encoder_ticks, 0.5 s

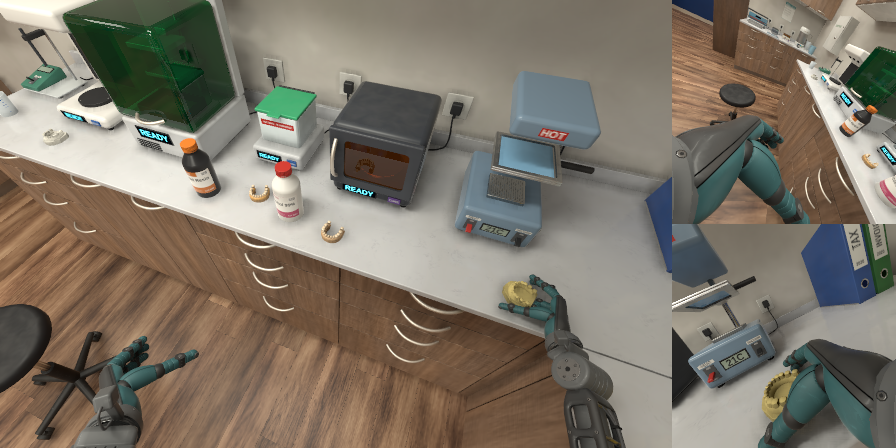R joints -24 6 38 101 47 -17 37, 408 -574 17, 85 18 -49, 26 -96 10, 96, tips 15 -12 123, 24 105 124, 6 106 125, -10 40 66. L joints -11 24 -10 137 -2 -72 107, 484 212 167, 60 -55 -58, -52 -82 24, 96, tips 15 12 123, 21 -106 124, 4 -106 125, -13 -107 122. Torso joints 490. Camera 232 -24 734, 59 -20 -78, -32 -95 0
1772,2120,2480,3199,2587,1857,2471,96,15,-12,123,24,105,124,6,106,125,-10,40,66,1919,2318,1932,3607,2027,1233,3268,96,15,12,123,21,-106,124,4,-106,125,-13,-107,122,490

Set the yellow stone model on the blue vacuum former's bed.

1773,2120,2481,3200,2586,1855,2471,77,15,1,124,24,90,125,6,93,125,-10,40,66,1919,2319,1933,3606,2028,1232,3267,96,15,12,123,21,-106,124,4,-106,125,-13,-107,122,490
